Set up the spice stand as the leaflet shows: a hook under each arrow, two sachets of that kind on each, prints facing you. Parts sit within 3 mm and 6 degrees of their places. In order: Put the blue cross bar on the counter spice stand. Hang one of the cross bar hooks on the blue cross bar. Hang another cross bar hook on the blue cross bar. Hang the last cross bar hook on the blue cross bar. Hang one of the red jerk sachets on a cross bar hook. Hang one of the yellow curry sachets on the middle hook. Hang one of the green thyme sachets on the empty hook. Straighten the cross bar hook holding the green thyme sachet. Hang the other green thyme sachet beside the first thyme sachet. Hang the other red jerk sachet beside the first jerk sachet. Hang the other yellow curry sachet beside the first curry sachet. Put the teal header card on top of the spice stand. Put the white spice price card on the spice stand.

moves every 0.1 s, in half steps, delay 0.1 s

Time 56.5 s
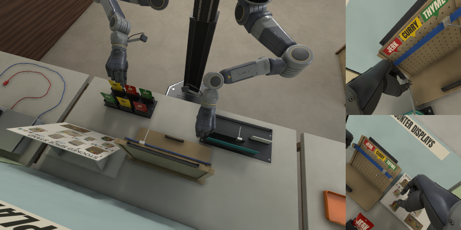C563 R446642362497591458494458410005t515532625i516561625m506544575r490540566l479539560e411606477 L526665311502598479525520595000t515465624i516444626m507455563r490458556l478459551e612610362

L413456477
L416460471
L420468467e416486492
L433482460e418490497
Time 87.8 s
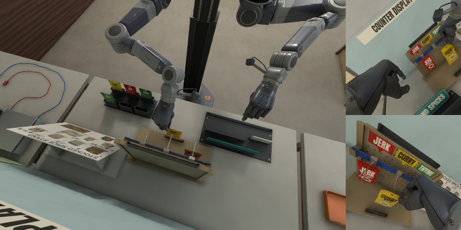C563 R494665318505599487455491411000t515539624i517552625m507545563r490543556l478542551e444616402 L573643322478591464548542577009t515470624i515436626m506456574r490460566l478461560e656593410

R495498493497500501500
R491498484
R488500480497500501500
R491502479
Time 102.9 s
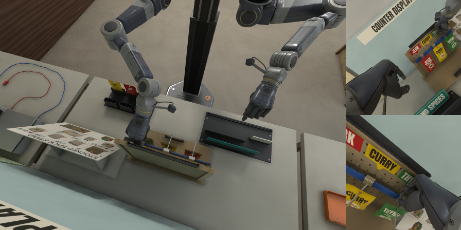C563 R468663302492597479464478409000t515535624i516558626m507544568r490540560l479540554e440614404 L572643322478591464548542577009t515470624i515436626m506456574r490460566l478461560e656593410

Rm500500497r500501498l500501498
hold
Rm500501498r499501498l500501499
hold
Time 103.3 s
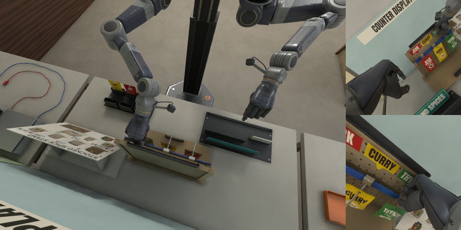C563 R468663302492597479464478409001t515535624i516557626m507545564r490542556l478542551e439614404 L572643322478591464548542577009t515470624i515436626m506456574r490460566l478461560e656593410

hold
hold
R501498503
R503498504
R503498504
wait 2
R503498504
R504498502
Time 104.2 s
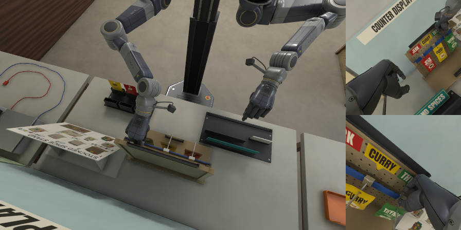C563 R468663302492597479464478410001t515535624i516557626m507545563r490542556l478542551e440614404 L572643322478591464548542577009t515470624i515436626m506456574r490460566l478461560e656593410

R505498503
hold
hold
hold
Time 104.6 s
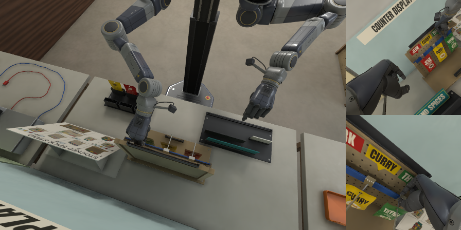C563 R469663301492597479464478410001t515535624i516557626m507545563r490542556l478542551e440614404 L572643322478591464548542577009t515470624i515436626m506456574r490460566l478461560e656593410

Rt501504499i501495498
Rt500499500i500499500
Rt500498500i500501500
R501496503t500497500i500502500
R501484503t500496500i500503499
R498468508t500501500i500499500
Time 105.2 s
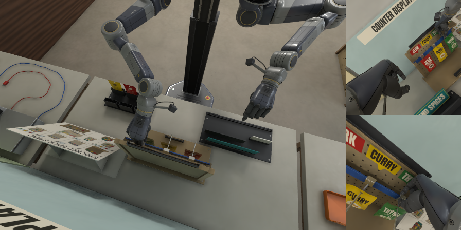C563 R469663302492598479464478409004t515533624i516560627m507545563r490542556l478542551e440614404 L572643322478591464548542577009t515470624i515436626m506456574r490460566l478461560e656593410

R490466524t500501500i499503500m500500501r500500501l500500501
R480474546t500501500i499502499m500498504r500500503l501498503e466484525
R472484571i500501499m500499504r500499503l501498505e449488545
R463492591m500499506r500499507l500499503e437496564
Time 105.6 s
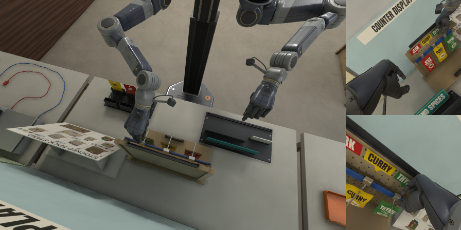C563 R467657306492597479464478410005t515533624i516562626m507544565r490542558l478541552e436611407 L573643322478591464548542577009t515470624i515436626m506456574r490460566l478461560e656593410

R465502601t500499500i500499500e440504570
R468508603503502499500m499501504r500499504l500500502e445504575
R477514603504502497500m499500502r500500502e456506570
R486520603504502497500m500500502r500500502e463514571
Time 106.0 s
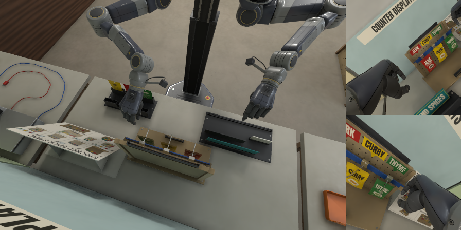C563 R460657327492597479463478410005t515532624i516562626m507544571r490540564l478540556e422610423 L572643322478591464548542577009t515470624i515436626m506456574r490460566l478461560e656593410

R491522604504502497500m500500502l501500502e466512573 L499498502
R495526604505502496500m500500502e474514570
R495528604506504497500e479518570
R496526602505504496500l500500501e480512576
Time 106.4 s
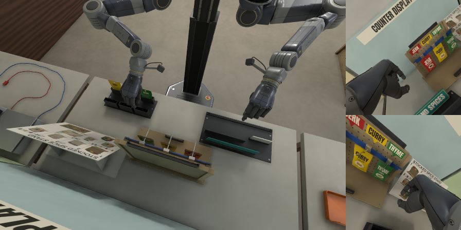C563 R458662353494598482461481410005t515532624i516561626m506544574r490540566l479540558e413614443 L572643322478591464548542577009t515470624i515436626m506456574r490460566l478461560e656593410

R496528602505502496500l500499501e487514581
R496528602506502497500e489510585
R494536596e497516587
R494544585504502497500e503520585
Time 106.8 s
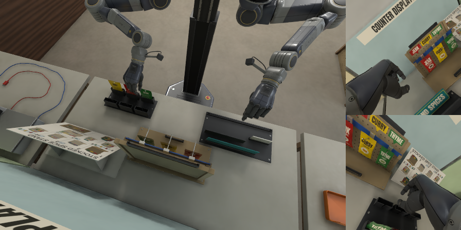C563 R457668372496599485459485410005t515532624i516561625m506544574r490540566l478539559e411616458 L572643322478591464548542577009t515470624i515436626m506456574r490460566l478461560e656593410

R495542561e507518565
R497534537e505512541
R498520517
R499506506
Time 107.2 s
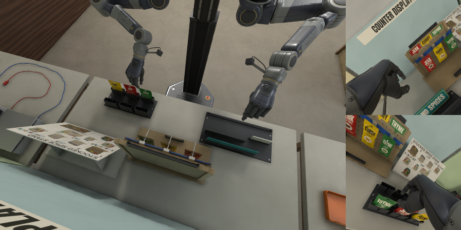C563 R455676386497599486458486411005t515532624i516561625m506544574r490540566l478539560e412620473 L572643322478591464548542577009t515470624i515436626m506456574r490460566l478461560e656593409

hold
hold
R499510502
R499522502
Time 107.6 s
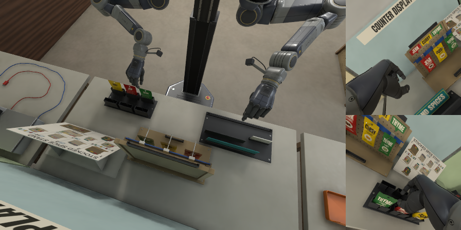C563 R455677387497599486458486410005t515532624i516561625m506544574r490540566l478539560e412620474 L572643322478591464548542577009t515470624i515436626m506456574r490460566l478461560e656593409

R499530502
R499530502t500503500i500496500
R500522500t500504500i500495500
R499514502t500504500i500495500
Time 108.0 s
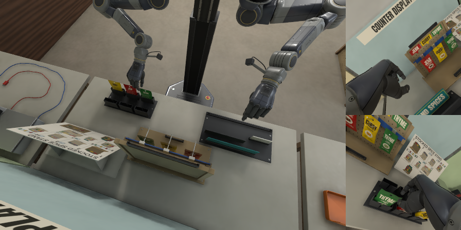C563 R455683387497599486458487410004t515533624i516561626m506544574r490540566l478539560e413624474 L572643322478591464548542577009t515470624i515436626m506456574r490460566l478461560e656593409

R501506503t500504500i501494500
R501502503t500504500i501494500
Rt500504500
Rt500501500i500498499
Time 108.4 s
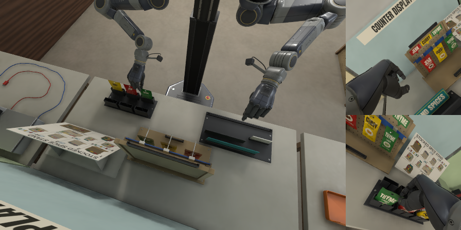C563 R455685387497599486458486410000t515538624i516554626m506544574r490540566l478539560e414626475 L572643322478591464548542577009t515470624i515436626m506456574r490460566l478461560e656593409

Rt501503499i501494498m500500499r500500499
Rt501508497i502490497m500500497r500500497l501501498
R500496500t501512496i501492497
R500482500m500500497r500500497l501501497
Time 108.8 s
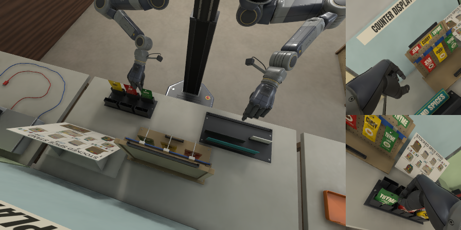C563 R455685387497599486458487410000t515537625i517550625m506544572r490540564l479539558e414626475 L572643322478591464548542577009t515470624i515436626m506456574r490460566l478461560e656593409

R501462503m500500497r500500497e489470494
R501438503t502509497m500500497r500500497l500500498
R501424498m500500497r500500497l500500498
R502424483e488452471
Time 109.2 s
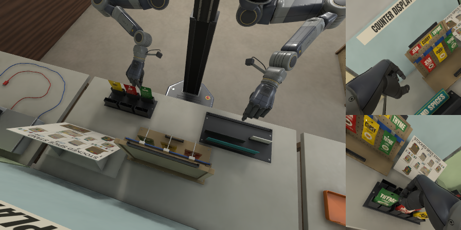C563 R455675386497599486458486410000t515539624i517552626m506544568r490540561l479540555e412618473 L572643322478591464548542577009t515470624i515436626m506456574r490460566l478461560e656593409

R503434463499500497500t501509497m500500497r500501497l500501498e490458454
R508462434500500496500e493478428
R508488412500500496500m500500497r500501497l500501498e500498410
R509498401500500496500e509510405
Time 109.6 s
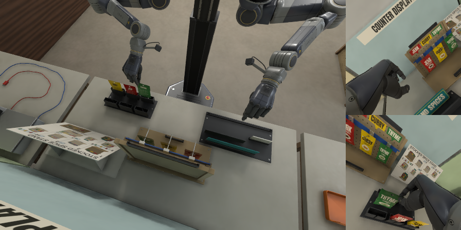C563 R456664375500599487457488410000t515539624i517552626m506544565r490541558l478541553e410612458 L572643322478591464548542577009t515470624i515436626m506456574r490460566l478461560e656593409

R509500401500502496500e514506410
R510500404498502495500m500501499r500501499l500501499e520504415
R510498404498500495500e523506422
R510500404498500495500e530506421
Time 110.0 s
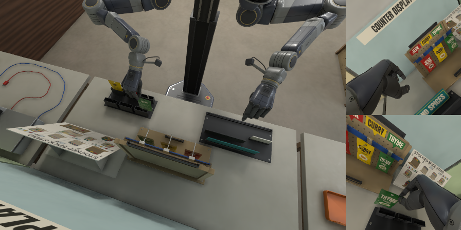C563 R458664356503599487456490411000t515539624i517552626m506544563r490542556l478542552e413613443 L572643322478591464548542577009t515470624i515436626m506456574r490460566l478461560e656593410

R512500405498502495500e533504425
R523502417e536502428
R535502435
R534500452
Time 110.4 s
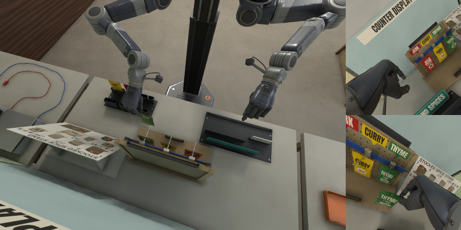C563 R462665335507599488455492411000t515539624i517552626m506545563r490542556l478542551e420614427 L572643322478591464548542577009t515470624i515436626m506456574r490460566l478461560e656593410

R528500469
R515500485
hold
hold
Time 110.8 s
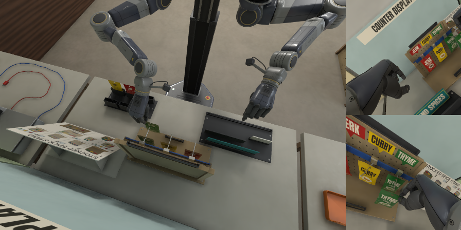C563 R468665326506599487455491411000t515539624i517552626m506545563r490542556l478542551e426614418 L572643322478591464548542577009t515470624i515436626m506456574r490460566l478461560e656593410

hold
R497498494501500498500
R493498483
R492500477
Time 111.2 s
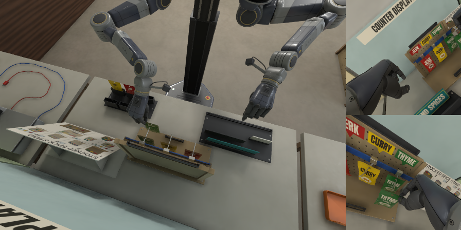C563 R468665326507599487455492411000t515539624i517552626m506545563r490542556l478542551e426614418 L572643322478591464548542577009t515470624i515436626m506456574r490460566l478461560e656593410

R491502479
R491502479e507494490
R492502477498498499500
R490502477499498497500
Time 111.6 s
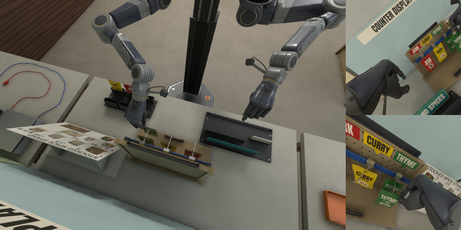C563 R466666320507599488455492411000t515539624i517552626m506545563r490542556l478542551e428614415 L572643322478591464548542577009t515470624i515436626m506456574r490460566l478461560e656593410

R490502477499498497500
R494500486499498497500
hold
hold
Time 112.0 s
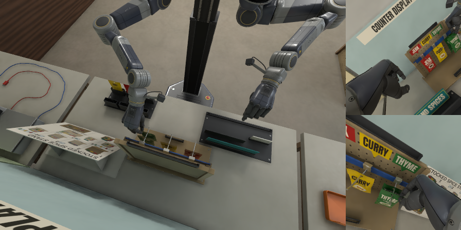C563 R465666315509599488457493410000t515539624i517552626m506545563r490542556l478542551e430615414 L572643322478591464548542577009t515470624i515436626m506456574r490460566l478461560e656593410

hold
hold
Rt501507498i501493498r500501500
Rt500502499i500498499r500501500
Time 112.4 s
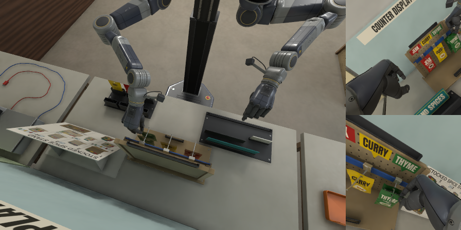C563 R465666315509599487457493410000t515539624i517552626m506545563r490542556l478542551e430615414 L572643322478591464548542577009t515470624i515436626m506456574r490460566l478461560e656593410

Rt500499500i500501500r500499500
Rt500498500i500502500r500499500
R500482504t500499499i499504500
R497468505t500504499i499500500
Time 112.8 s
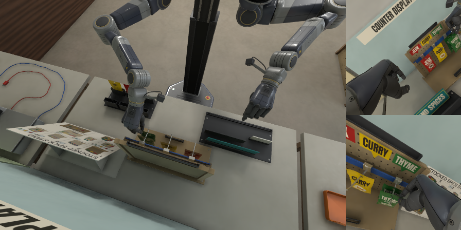C563 R465665315509599487457493410000t515535624i517551625m506545563r490542556l478542551e429614414 L572643322478591464548542577009t515470624i515436626m506456574r490460566l478461560e656593410

R491466518t501500500i499506501
R479472536t500495500i498514499m500499504r500500503l501498502
R461482561t500493500i498516498m500498507r500499504l500499503e459490553
R450494582t500496500i499508498m500499507r500497504l501498505e450494573
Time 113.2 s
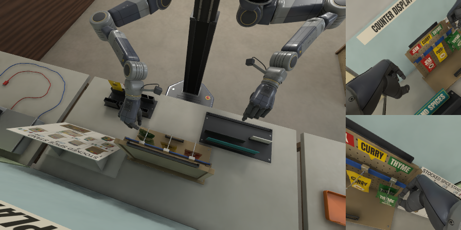C563 R460659323509599487457492410005t515532624i515561625m506543567r490541559l478541553e424612421 L572643322478591465548542577009t515470624i515436626m506456574r490460566l478461560e656593410

R445502591t500501500i500501500m500500503r500499506l500499504e449502588
R449506593t500502500i500497501m500500502l500500502e456506592
R454510596499500497500m500500502l500500502e464512599
R460512597497500496500m500500502r500500502e472516605
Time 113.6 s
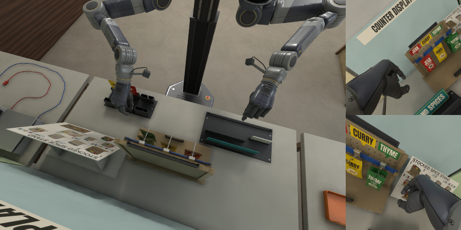C563 R450660340509599486457492410006t515532624i515563625m506543571r490540564l478540557e415612436 L572643322478591464548542577009t515470624i515436626m506456574r490460566l478461560e656593410

R466518599497500496500i500499500m500500502l500500502e481518610
R468520599497500496500m500500502
R470520600497500494500l501500501
R470520600497500494500m500501501l501499501e513516625
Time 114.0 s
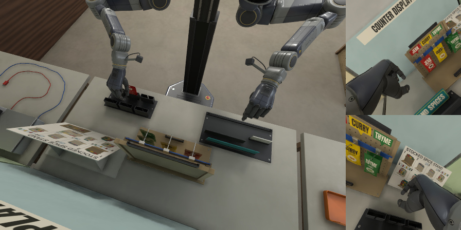C563 R442664362512598484456491411005t515532624i515562625m506543573r490540566l478540559e411617461 L572643322478591464548542577009t515470624i515436626m506456574r490460566l478461560e656593410

R470522600496500495500e525504624
R470524600496500495500e538502626
R469532592
R472538583499500497500
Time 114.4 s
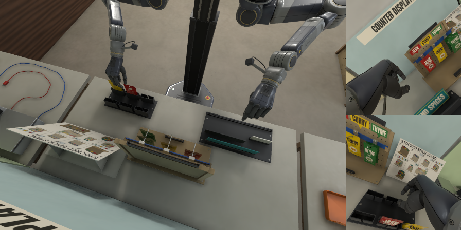C563 R436669383516597480456489411005t515532624i515562625m507544574r490540566l479539560e416619490 L572643322478591464548542577009t515470624i515436626m506456574r490460566l478461560e656593410

R478540559
R486534535
R493520517
hold
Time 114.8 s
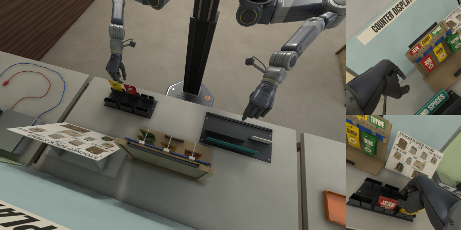C563 R432677394517596480456489411005t515532624i515562625m507544574r490540566l479539560e425620505 L572643322478591464548542577009t515470624i515436626m506456574r490460566l478461560e656593409

hold
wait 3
R502498501
hold
hold
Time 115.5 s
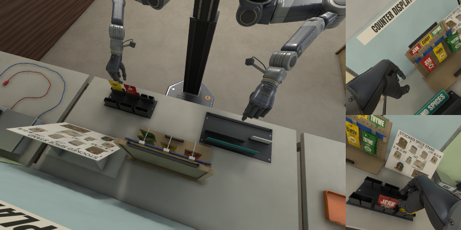C563 R432677394517597480456489411005t515532624i515562625m507544574r490540566l479539560e425620506 L572643322478591464548542577009t515470624i515436626m506456574r490460566l478461560e656593409

hold
R500510500
R500524500
R502530501
R501530503498500499500t500503500i500496500
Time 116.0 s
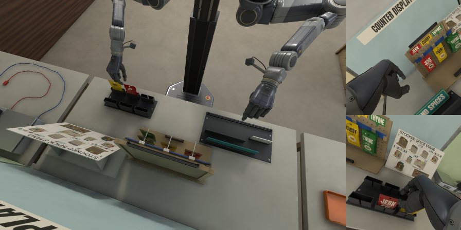C563 R432680394517597480456489411005t515532624i515562625m507544574r490540566l479539560e425622506 L572643322478591464548542577009t515470624i515436626m506456574r490460566l478461560e656593409

R501524503t500504500
R501514503t500504500i500495500
R500506500t500504500i500495500
R500502500t500504500i500495500
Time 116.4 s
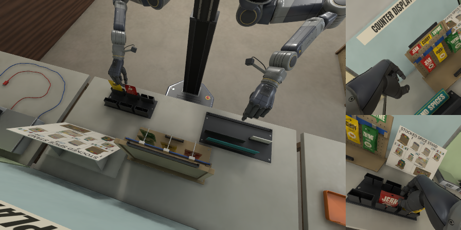C563 R432685394517596479456489411000t515536624i516557626m507544574r490540566l479539560e427626506 L572643322478591464548542577009t515470624i515436626m506456574r490460566l478461560e656593409

Rt500504500i501495500
Rt500504500i501496499
Rt501502499i501496498
Rt501507497i501492497m500500498r500501498l500500498
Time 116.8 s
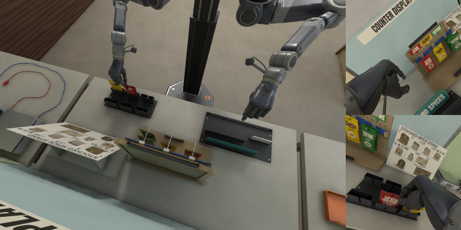C563 R432685394517596479456489411000t515539625i516554626m506544574r490540566l479539560e427626506 L572643322478591464548542577009t515470624i515436626m506456574r490460566l478461560e656593409

R501496503t501510496i501490496m500500497r500500497
R501480503t501509497m500500497l501500497e492480498
R501460503m500500497r500500497
R502438501m500500497r500500497l501501497
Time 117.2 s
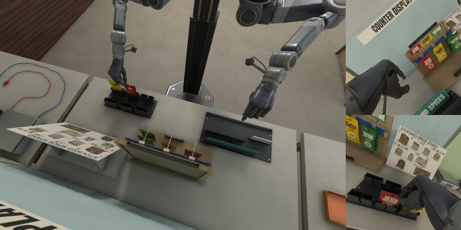C563 R432684394517596480456489411000t515540624i516552625m507544571r491540563l479539557e426625506 L572643322478591464548542577009t515470624i515436626m506456574r490460566l478461560e656593409

R503422499t501509497m500500497r500500497
R515422488m500500497r499500497l500500498
R532436474501500498500m500500497r499500497l500500498e473472465
R552464453e462502435
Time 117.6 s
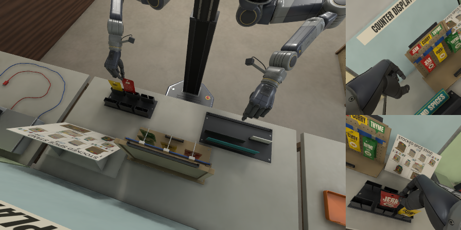C563 R433668393517596479456489411000t515540624i517552625m507544567r490540560l479540554e423615505 L572643322478591464548542577009t515470624i515436626m506456574r490460566l478461560e656593409

R566488435499500497500m500500497r500501498l500501498e459530406
R573498430e463540390
R575500431499502497500e472538381
R575498431m500501499r500502499l500501499e481532377
